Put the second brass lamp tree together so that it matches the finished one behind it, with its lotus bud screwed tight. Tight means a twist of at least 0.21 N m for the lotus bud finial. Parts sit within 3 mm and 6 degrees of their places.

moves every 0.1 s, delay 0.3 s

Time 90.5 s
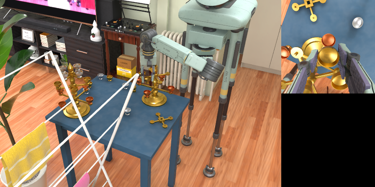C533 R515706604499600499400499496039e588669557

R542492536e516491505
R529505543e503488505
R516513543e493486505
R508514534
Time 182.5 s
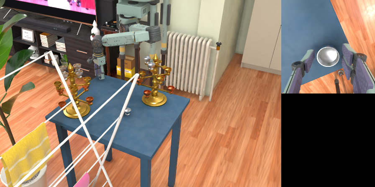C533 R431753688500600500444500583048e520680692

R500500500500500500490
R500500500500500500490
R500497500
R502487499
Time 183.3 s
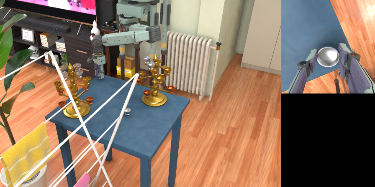C533 R431749687500600500444500583040e522678694

R557476483500508500500
R556477484500508499500e537506535
R557477483500508499500
R556477483500507499500
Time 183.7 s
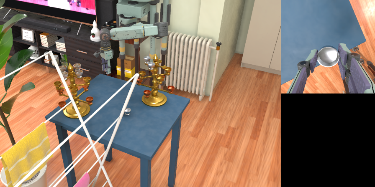C533 R450737682499600500451500587040e540677708

R558477483500507499500
R557477483501508499500e519496531
R556478483501508499500e514486532
R558476483500508499500e511488529
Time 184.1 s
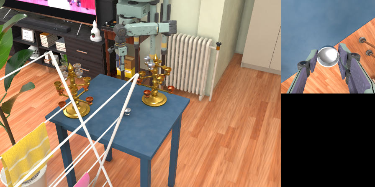C533 R474727675499600500461500592040e552680723

R558476483499508499500e509496522
R556477483500508499500e505488520
R557477482500507499500e501483517
R557474482500507499500e499486511
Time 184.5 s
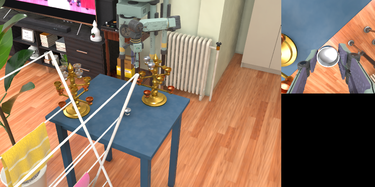C533 R498717668499600500472500596040e558676734

R554473481499508499500
R550469479499508499500
R547465476500508499500
R540461470500507499500
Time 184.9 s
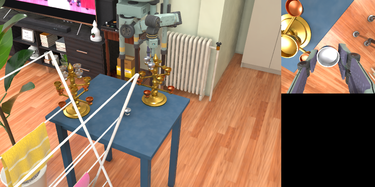C533 R522707660499600501483499599040e558671739

R530462463499507499500e475487463
R512471453499508499500e466490451
R494483445500508498500e454490445
R481493444500507498500e448491447
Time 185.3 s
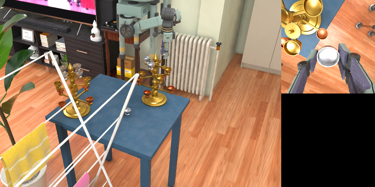C533 R541692649499600501494499600040e551666729

R476498449499506498500e446495452
R479501460498505498500e454499463
R485501473498504499500e464500475
R491501484
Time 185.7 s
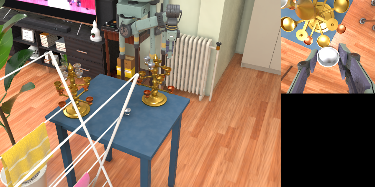C533 R538685628499600502505499600040e529663706

R495501492
R498501497500500499500
hold
hold
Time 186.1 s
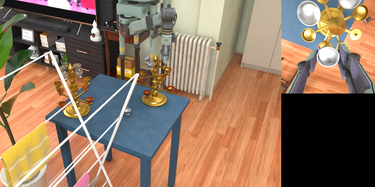C533 R533686618499600500510500600040e519663699

hold
R498503500
R498507500
R499509500
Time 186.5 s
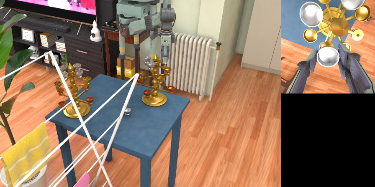C533 R533686618500600500510500600040e518663698

R500509500
R499509500
R500508500
R500505500
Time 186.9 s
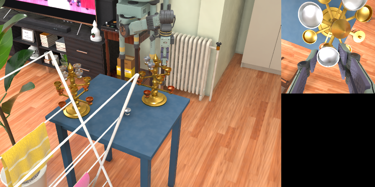C533 R532689618500600500510500600040e522665700

hold
hold
R500501500500500500514
hold
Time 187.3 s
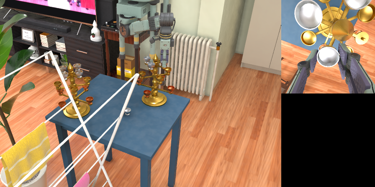C533 R532691618500600500510500600040e524666701

hold
hold
hold
hold
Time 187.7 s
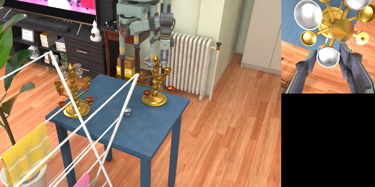C533 R532692618500600500510500600052e525666701

R500497500
R500486501
R497475503
R486474511499502499500
R476479520499505497500
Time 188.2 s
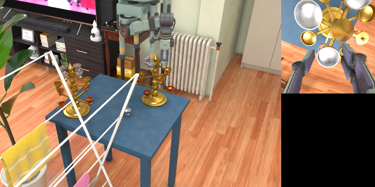C533 R532691618500600500510500600054e523665700

R468485523499506497503
R452491517498507497500
R440498510498507497500
R435500506498508497500
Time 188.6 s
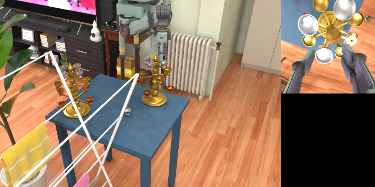C533 R526681624503600499514501599054e527660706

R437503501498508497500
R441510490499508496500
R457519475499507496500
R483527459498507496500
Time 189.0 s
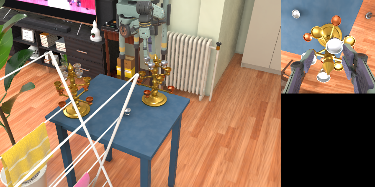C533 R501679628508600494525504597057e525658706

R506533451498508496500
R514539449498508496500
R508545455498508496500
R499551464497508496500
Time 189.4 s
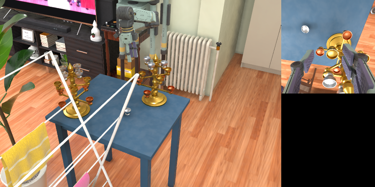C533 R487688615514599491536503593057e512662696

R491558471497508495500
R484560479497507495500
R480560484498507495500
R480555487498507495500
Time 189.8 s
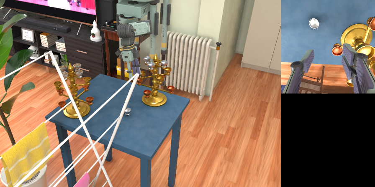C533 R489708598518598488546503589057e505673688

R482549489499507496500
R487535492499505497500
R491523495499503498500
R495512498
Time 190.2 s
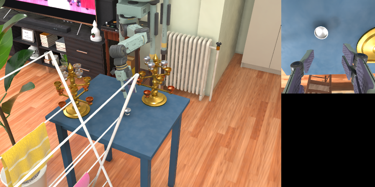C533 R481732591523596484555501583057e501684684

R498506499
hold
hold
hold
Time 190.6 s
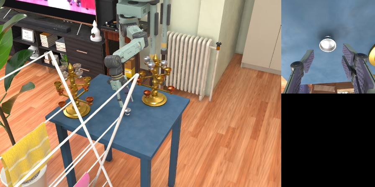C533 R477741590525595482558500581057e499687683

R502509499
R503519498
R504524498
R504523497
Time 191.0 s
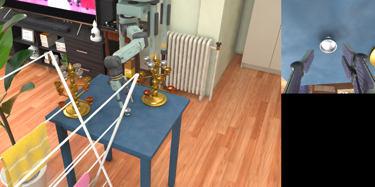C533 R477742589525595482558500581057e500688683

R504518498
R502512498500500500460
R501506499500500500460
R500502500500500500460
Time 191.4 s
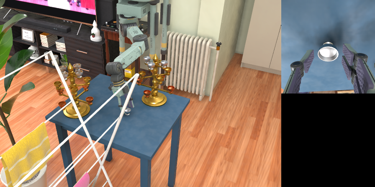C533 R479751588525595482558500581057e500692682

R500500500500500500460
R500500500500500500460
R500500500500500500490
R500500500500500500490
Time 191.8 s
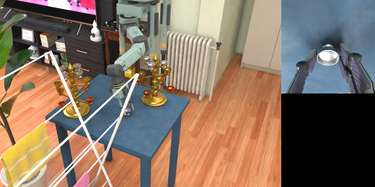C533 R479753588525595482558500581040e500693682

R500500500500500500490
R500497500
R500487501
R500473503500501500500
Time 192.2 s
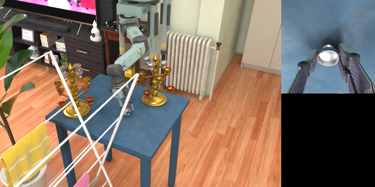C533 R479753588525595482558500581040e500693682

R503458512500505500500
R506450521501509501500
R507445527501512501500
R507444529502513501500
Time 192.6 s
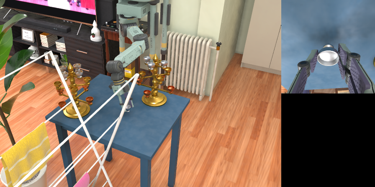C533 R480743590525595481561500580040e503688684

R507445529502513501500
R507444530502513501500
R507445530501513501500
R507445530501513501500
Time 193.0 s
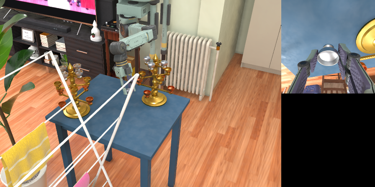C533 R483720602520595478574500567040e516674692

R508445530501513500500
R509445530501513500500
R515448530501513500500e514483522
R524453529501513500500e519496519
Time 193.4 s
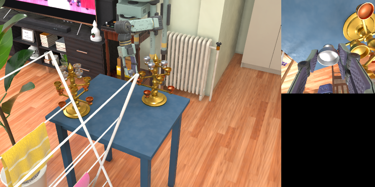C533 R486696615515596475585500552040e525663702

R539465526500513500500e526508517
R551478522500513500500e531511522
R558492518500513500500e533512526
R559501516500513500500
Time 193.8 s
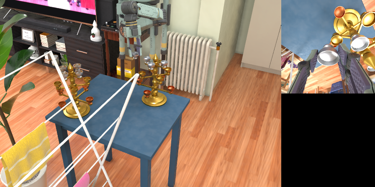C533 R496677627510596472594500534040e533660711

R552512515500511500500
R543521513499510499500
R526523510499508499500
R512520507500506499500
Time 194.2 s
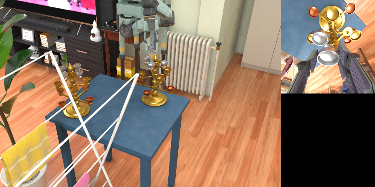C533 R519677634504595471599501517040e547666722

R503513504
R501507501500501500500
hold
hold
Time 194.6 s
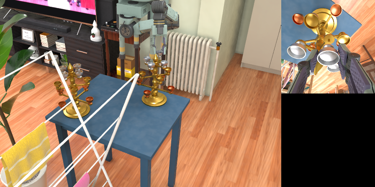C533 R527685637503595469600500508040e553673728

hold
R500503502
R501507502500500501500
R501509502
R500509501
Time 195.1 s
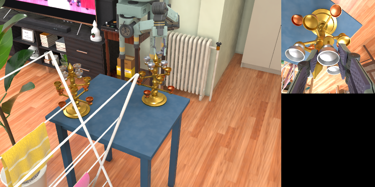C533 R527686637502595469600500507040e554674728

R500509500
R500509500e502499505
hold
R500501500
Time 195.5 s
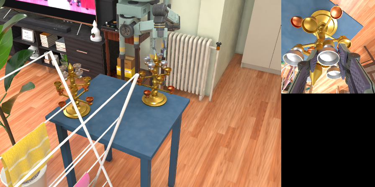C533 R527690638502595469600501508040e555677729

hold
hold
R500500500500500500514
hold
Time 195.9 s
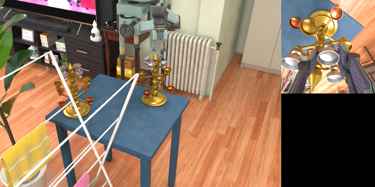C533 R527692638502595469600501508040e556676731

hold
hold
R500498501
R500489504
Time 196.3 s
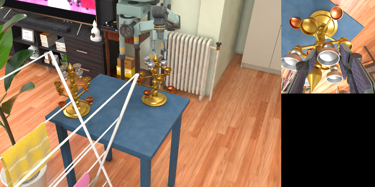C533 R527692637502595469600501508052e556676730

R497478506
R486471499
R472471489500500500526
R459476479
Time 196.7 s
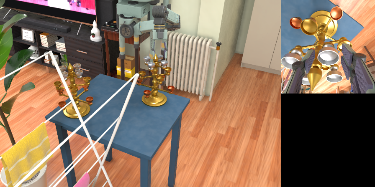C533 R527689638501595469600501508054e555673731

R453482474
R450490471
R449496470
R449502470
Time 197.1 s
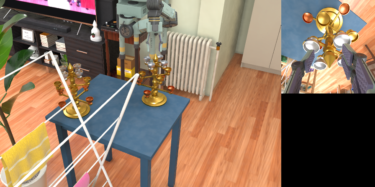C533 R514677633501595469600501507061e544665720

R450507471
R454508473
R461508477
R471507483
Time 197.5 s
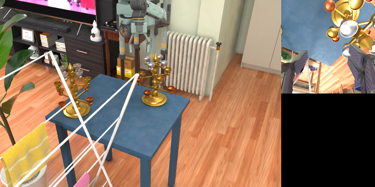C533 R492676620502595470600501508080e528662706

R480505488
R490502493
R495501497
hold
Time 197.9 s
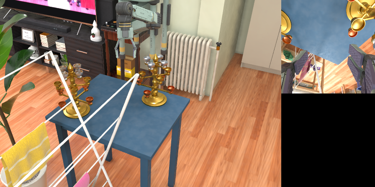C533 R477679612502595470600501508080e518662699

hold
hold
hold
hold
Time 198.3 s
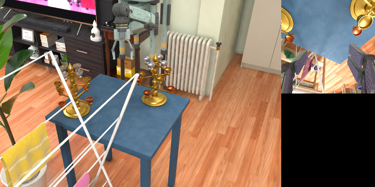C533 R475680611502595469600501508080e517662698

hold
hold
hold
hold
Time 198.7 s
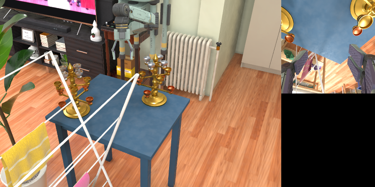C533 R475680611501595469600501508080e517662698

hold
hold
hold
hold
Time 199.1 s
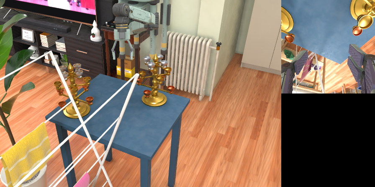C533 R475680611501595469600501508080e517662698

done
